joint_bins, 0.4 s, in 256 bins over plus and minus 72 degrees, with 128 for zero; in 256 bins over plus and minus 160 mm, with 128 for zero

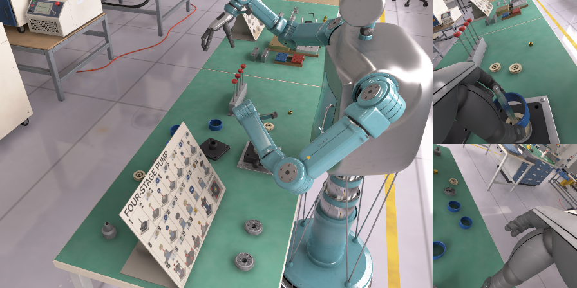R joints 51 54 -8 96 73 -94 0, 509 -383 1109, -4 13 -99, 94 34 0, 96, tips 15 -12 123, 21 106 124, 4 106 125. L joints 50 19 -61 101 77 -74 -10, 334 -37 912, -37 -5 -93, -13 99 0, 33, tips 15 -13 124, 15 -79 125, 6 -45 63. Torso joints 337. Base. Camera 457 1137 1783, 3 -79 -62, -100 -4 0

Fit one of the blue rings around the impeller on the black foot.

128 128 128 128 128 128 128 255 128 128 128 128 128 128 128 128 128 122 127 125 120 125 134 119 47 128 128 128 128 128 128 128 128 128 128 128 128 128
